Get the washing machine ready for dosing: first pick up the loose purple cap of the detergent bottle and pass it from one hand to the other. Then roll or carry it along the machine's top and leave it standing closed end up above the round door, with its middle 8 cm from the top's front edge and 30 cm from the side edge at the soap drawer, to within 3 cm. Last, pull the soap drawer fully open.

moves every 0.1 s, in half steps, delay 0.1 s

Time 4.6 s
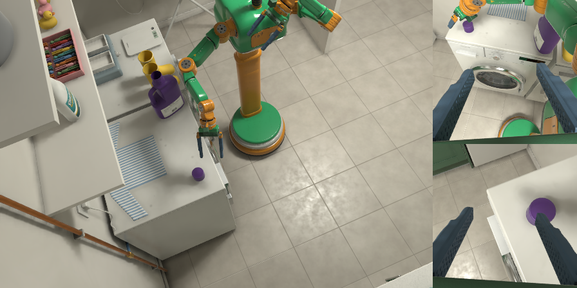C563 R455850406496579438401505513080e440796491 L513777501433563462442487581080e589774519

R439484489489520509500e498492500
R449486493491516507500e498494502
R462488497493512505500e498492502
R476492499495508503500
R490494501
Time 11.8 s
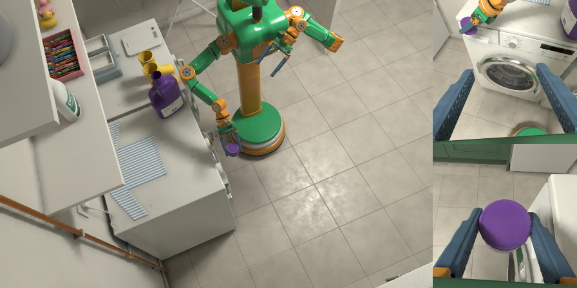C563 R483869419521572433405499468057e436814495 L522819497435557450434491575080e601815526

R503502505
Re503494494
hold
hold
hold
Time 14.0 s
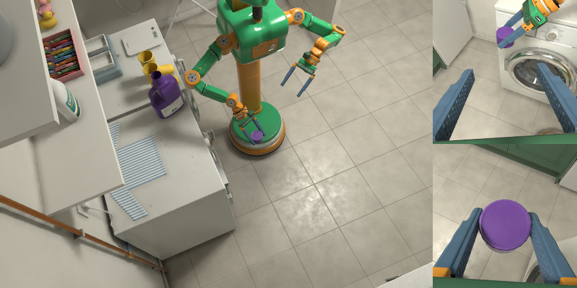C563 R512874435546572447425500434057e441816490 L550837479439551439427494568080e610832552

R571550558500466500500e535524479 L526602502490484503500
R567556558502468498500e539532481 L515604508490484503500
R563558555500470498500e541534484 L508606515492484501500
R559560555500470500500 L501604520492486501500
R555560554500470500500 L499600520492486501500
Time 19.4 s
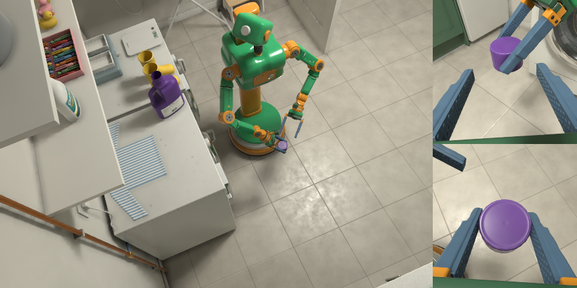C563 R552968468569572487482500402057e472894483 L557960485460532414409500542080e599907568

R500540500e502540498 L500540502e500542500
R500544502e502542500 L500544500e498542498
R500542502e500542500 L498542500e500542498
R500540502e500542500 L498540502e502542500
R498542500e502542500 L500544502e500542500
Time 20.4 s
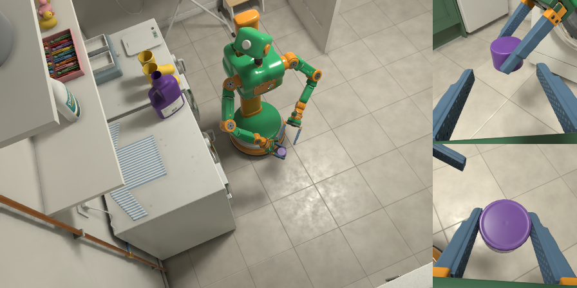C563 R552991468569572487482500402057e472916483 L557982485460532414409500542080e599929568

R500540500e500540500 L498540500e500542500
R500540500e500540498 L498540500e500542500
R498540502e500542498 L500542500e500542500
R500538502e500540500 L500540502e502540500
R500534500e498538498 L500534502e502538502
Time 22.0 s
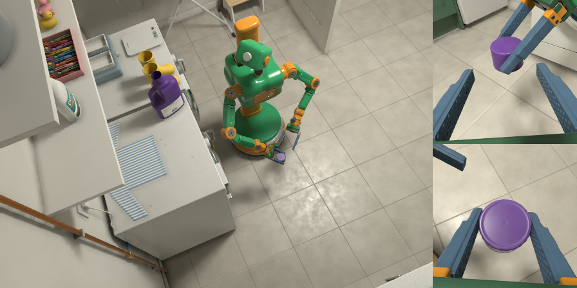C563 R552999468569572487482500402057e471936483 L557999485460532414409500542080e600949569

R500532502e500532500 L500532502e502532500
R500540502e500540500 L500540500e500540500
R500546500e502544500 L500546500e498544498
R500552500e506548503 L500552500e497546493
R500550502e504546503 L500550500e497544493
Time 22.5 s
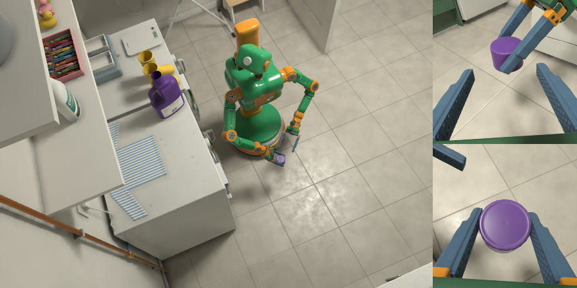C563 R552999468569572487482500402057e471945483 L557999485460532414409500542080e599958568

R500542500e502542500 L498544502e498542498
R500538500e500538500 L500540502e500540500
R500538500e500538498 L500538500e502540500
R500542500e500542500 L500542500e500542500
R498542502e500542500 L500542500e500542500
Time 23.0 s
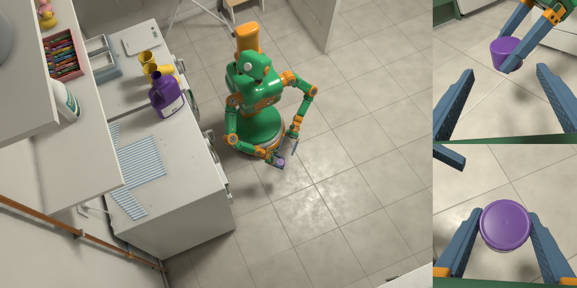C563 R552999468569572487482500402057e472957483 L557999485460532414409500542080e599969568

R500542502e500542500 L500542500e500542500
R500540500e500542500 L500540500e502542500
R500542500e500542500 L500542502e500542500
R498540500e500540500 L500540502e500540500
R500538502e500540500 L498540500e500540500
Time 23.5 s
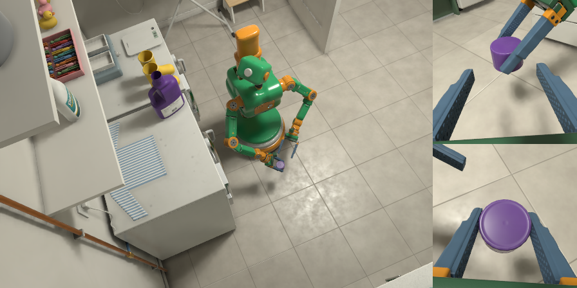C563 R552999468569572487482500402057e472968483 L557999485460532414409501542080e599981568

R500542502e502542500 L498542500e500542498
R500542500e502542500 L500540500e500542500
R500540500e500540500 L500538500e500540502
R500540500e502540500 L500542500e500540500
R500540500e500540500 L500542500e500542498
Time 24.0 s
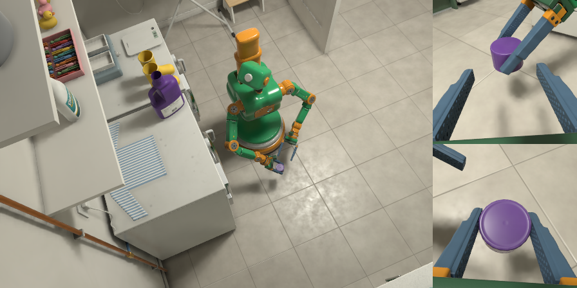C563 R552999468569572487482500402057e472979483 L557999485460532414409500542080e599992568

R500542500e500542500 L500542500e500542500
R498542500e500542500 L500542502e500542500
R500540502e500540500 L500542502e500540500
R500540502e500540500 L500540500e500540500
R500538500e500540500 L500538500e500540500
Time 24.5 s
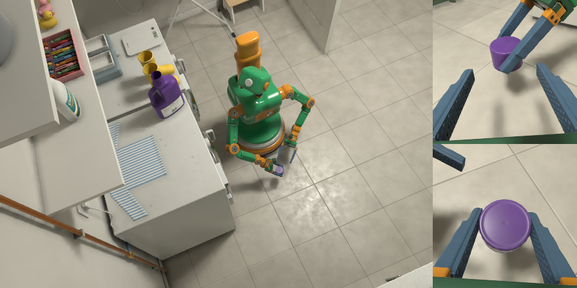C563 R552999468569572487482500402057e472991483 L557999485460532414409500542080e599999568

R500538500e500538498 L500536500e502540502
R500540500e500540498 L500540500e502542500
R500542500e500544500 L500544500e500544500
R500544500e500544500 L500544500e498544500
R500540500e500542500 L500540500e500542500
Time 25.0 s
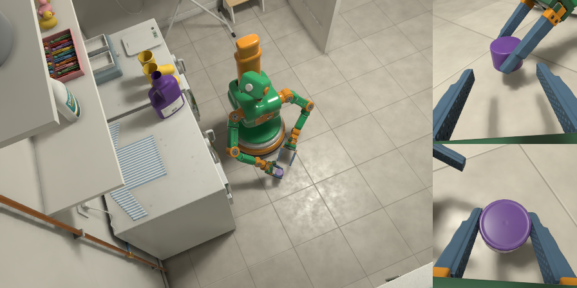C563 R552999468569572487482500402057e472999483 L557999485460532414409501542080e599999568

R500534502e498538498 L500534500e501540504
R500526502e496530497 L500526500e503534507
R500518500e498520498 L500518500e502522502
R500510500e500510500 Le502510500
L500502500
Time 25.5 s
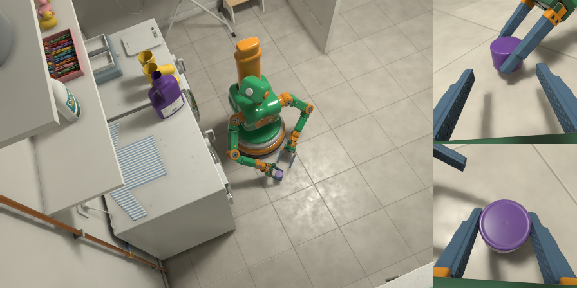C563 R552999468569572487482500402057e471999483 L557999485460532414409500542080e600999569

hold
hold
R500502500
R500512500
R500524500
R500528500
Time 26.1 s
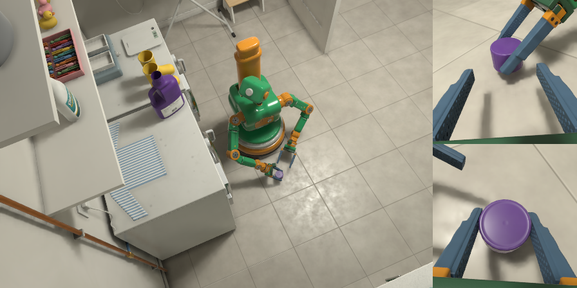C563 R552999468569572488482500402057e471999483 L557999485460532414409500542080e600999569

R498524500
R500520500
R500516498
R500508500
hold
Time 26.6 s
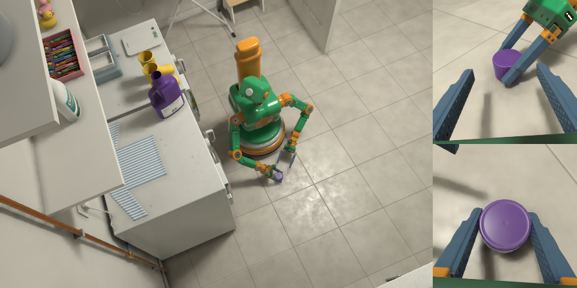C563 R552999468569572488482500402057e475999485 L557999485460532414409500542080e600999569

hold
hold
R500506500
R500510500
hold
R498504500
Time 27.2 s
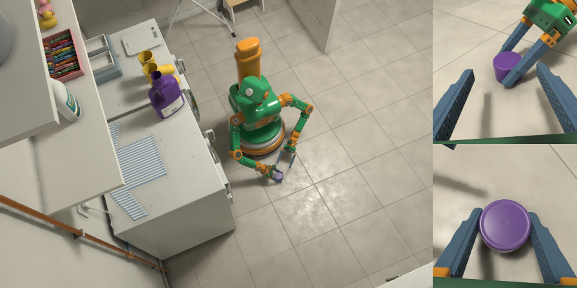C563 R552999468569572487482500402057e475999485 L557999485460532414409500542080e600999569

hold
hold
R498502500500500502521
hold
R502498500
R500494500 L500500502
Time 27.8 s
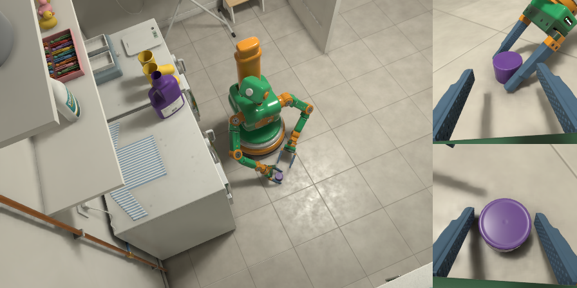C563 R551999468568572487482500402078e475999485 L557999485460532414409500542080e600999569

R498476500
R496452499
R497432495500502500500
R500420486500504500500
R506412469500510500500
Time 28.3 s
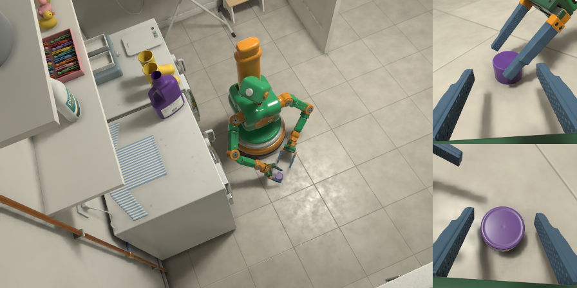C563 R551999467568572487481499402078e470999483 L557999485460532414409500542080e600999569

R511410451500514500500
R515410439502518502500
R517410434502520502500
R517410434500520502500
R513410435500520502500
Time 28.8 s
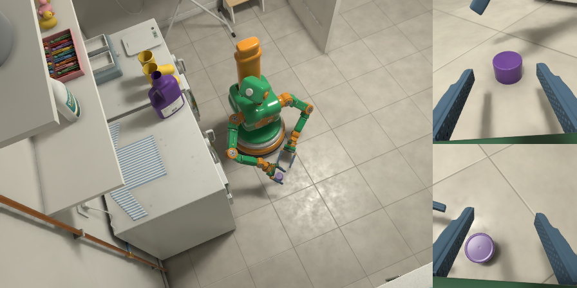C563 R554999454565573479468500405078e470996477 L557999485460532414409500542080e600999569

R508406443500522502500
R503402450500522502500 L498502498
R493398461499524504500 L497508493
R486396472499524504500e501438504 L493516491
R478396483499524504500 L491522489
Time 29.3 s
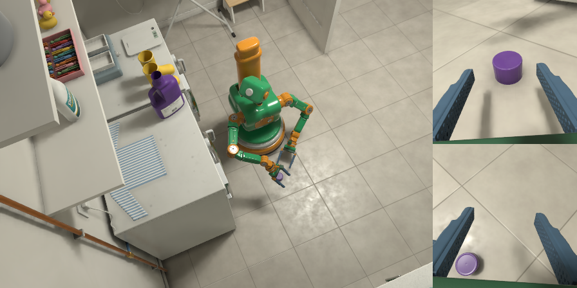C563 R555999441557575468450500413078e473982476 L556999485460532414409500542080e599999568

R473400492501522504500 L492524487
R472408496502520502500 L492524487502502500500
R474420498502518502500 L492522487
R476430499501516504500 L493520489
R478438499499514504500 L493518491
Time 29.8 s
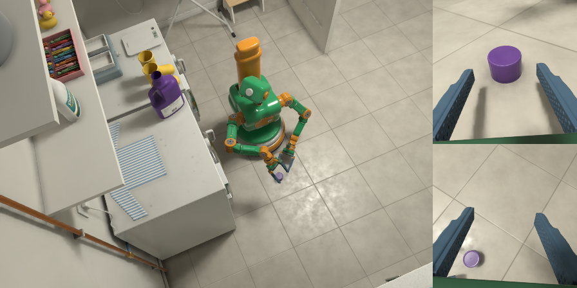C563 R548999439548577459435500424078e471968479 L554999481459532415410500543080e596999562

R482448499500512502500 L495516491
R486460500500510502500 L495512491
R492478501 L497508495
R498492500500502500500
hold
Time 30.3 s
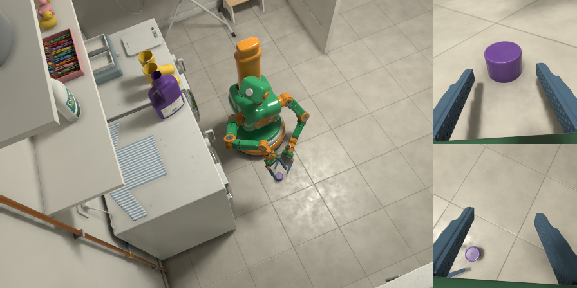C563 R544997439542579455428499431078e471962481 L552999479459532415410500543080e593999558

hold
hold
hold
L494506487
L489512476
L486512470
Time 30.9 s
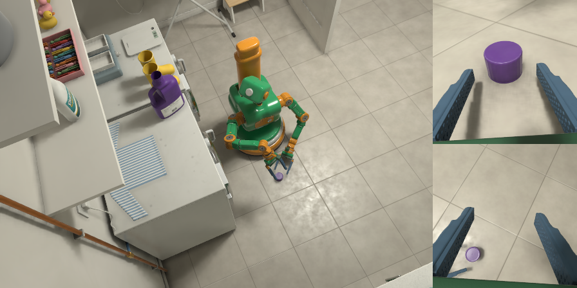C563 R544997439542579455428500431078e471962481 L552999477459532415410500543080e592999557

L484512467500500498496
L486512470
L488512474
L489510476
L491508480
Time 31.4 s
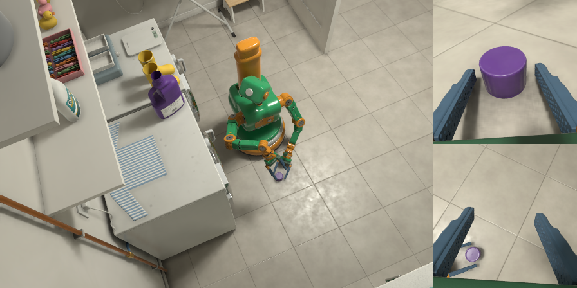C563 R544997439542579455428500431078e471962481 L548999469459532415410500543076e585999549

L495504489
L500500498500500500497
L500500500500500500497
L500500500500500500496
hold
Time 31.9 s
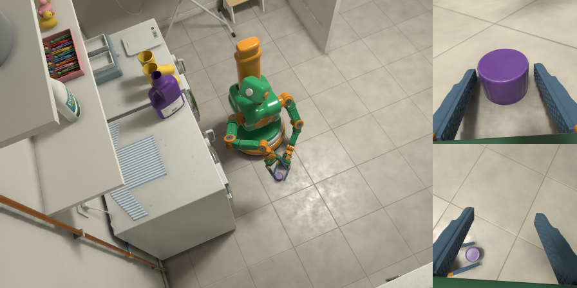C563 R544997439542579455428500431078e471962481 L547999467459533415410500543069e582999546

L500500500500500500496
L500500500
L500498500500500500496
hold
L500500500500500500496
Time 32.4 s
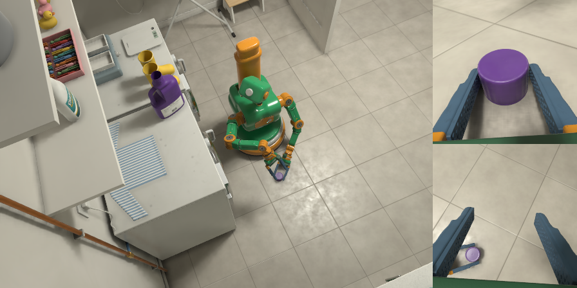C563 R544997439542579455428500431078e471962481 L547999467459533415410500543061e582999546

hold
L500500500500500500496
hold
L500500500500500500496
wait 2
L500478502
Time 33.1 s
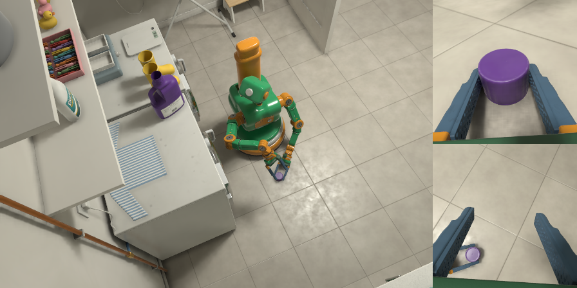C563 R544997439542579455428500431078e471962481 L547999467459533415410500543056e582999546

L500452500500498500500
L500428498
L499414494498502502500
L499402482498506502500
L497394467498510502500
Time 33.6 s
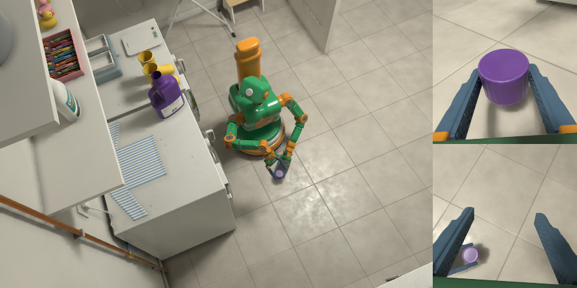C563 R544997439542579455428500431078e471962481 L547999466459534415410500544056e590999555

L497398453496514499500e520482475
L498404441496518499500e537460437
L499410435498520500500e540444419
L500412431500520500500
L500414431500518500500
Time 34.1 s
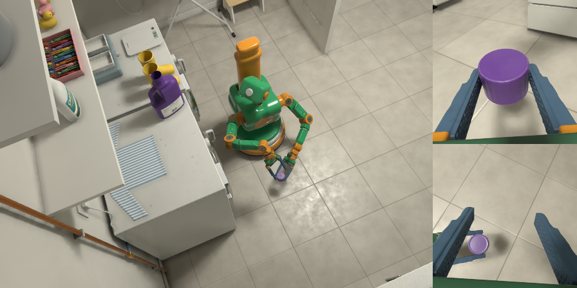C563 R544997439542579455428500431078e471962481 L547999451446533423418500557056e596999547

L500414431498518500500
L499412433498518502500
L500414439500516502500
L499414453500512500500
L498418469498508500500
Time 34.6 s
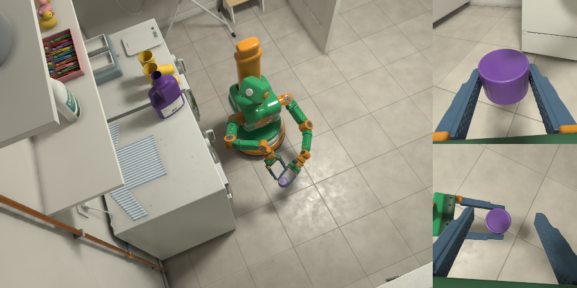C563 R544997439542579455428500431078e471961481 L546999434433533433429499571056e592999527

L500426484
L501434494
L500446498
L500456500
L500476500
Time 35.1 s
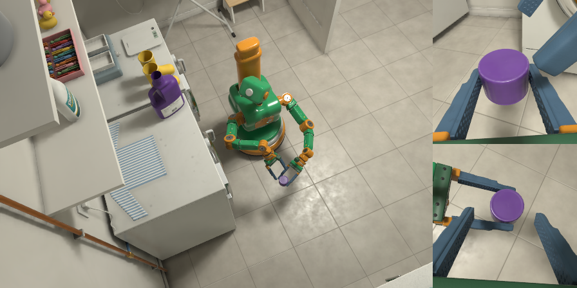C563 R544997439542579455428500431078e471962481 L546999431432533435431500572056e592999520

hold
L500498502
hold
hold
hold
R500496502 L500496500
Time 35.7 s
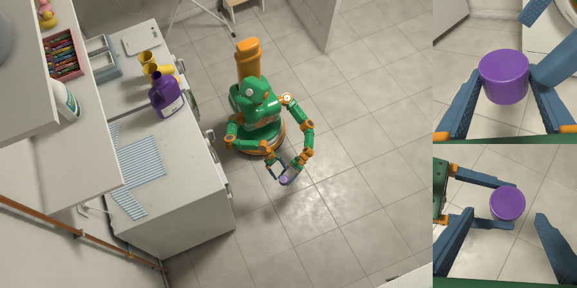C563 R544997439542579455428500431078e471962481 L546999431432532435431500572056e592999520

R500490502e500488500 L500490500e498488498
R500484502e500480500 L500482502e498482500
R500478502e500476500 L500478502e498476500
R500472500e502472500 L500472502e498472498
R500464500e502466500 L500464502e498466498
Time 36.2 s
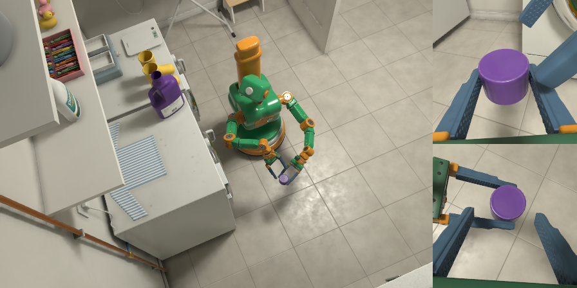C563 R544993439542579455428500431078e471958481 L546999431431532435431500572056e592995520

R500458502e502462498 L500458502e498460498
R500452502e502458498 L500452502e498454498
R500450500e502454500 L500448502e498452498
R500448500e504452501 L500446502e498450498
R500450502e502454500 L500450502e498452498
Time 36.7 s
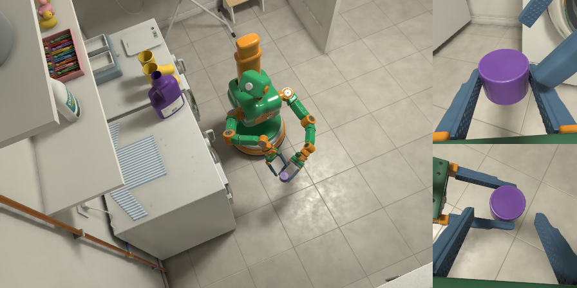C563 R544980439542579455428500431078e471947481 L546992431431532435431500572056e592984520

R500454502e502456500 L500454502e498454498
R500452502e502456500 L500452502e498454498
R500454502e502458500 L500454502e498456498
R500460500e502460500 L500460502e498458498
R500458500e502460500 L500460502e498458498
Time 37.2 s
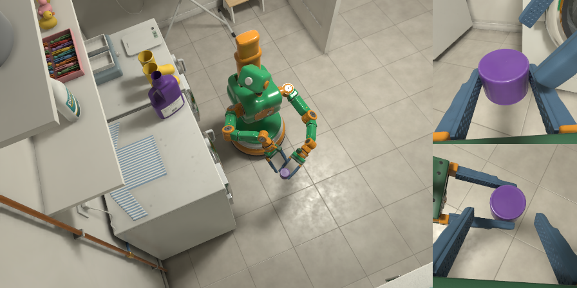C563 R544967439542579455428500431078e472934481 L546980431431532435431500572056e592971520

R500458502e502460498 L500460502e496460497
R500458502e500458498 L500456502e496458497
R500456502e502456500 L500454502e496454497
R500456502e502458500 L500456502e498456498
R500458502e502460498 L500460502e498460498
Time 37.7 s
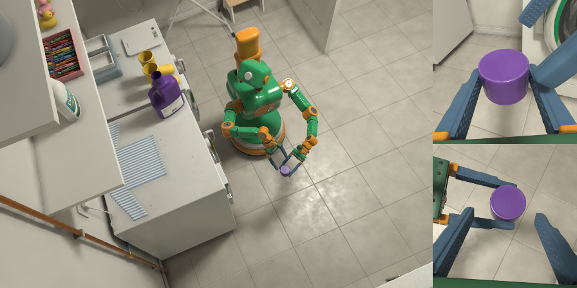C563 R544956439542579455428500431078e471922481 L546968431431532435431500572056e592960520

R500456500e502460498 L500456502e498458498
R500456500e502458500 L498456502e498456498
R500460502e502460500 L500458502e498458498
R500460502e500462498 L500460502e496460497
R500456502e502458498 L500456502e496456497
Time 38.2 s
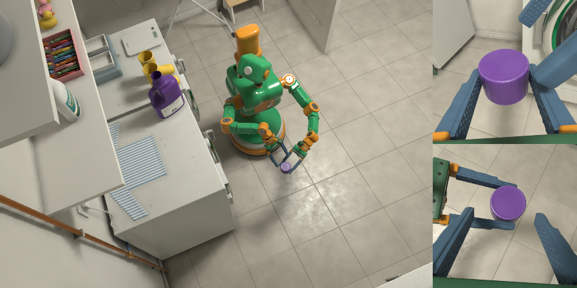C563 R544945439542579455428500431078e472911481 L546957431431532435431500572056e592949520

R500454502e502456500 L500454502e498454498
R500456502e502458500 L500454502e498456498
R500460502e502462498 L500458502e496460497
R500456502e502458498 L500456502e496458497
R500454502e502456500 L499456504e498456500
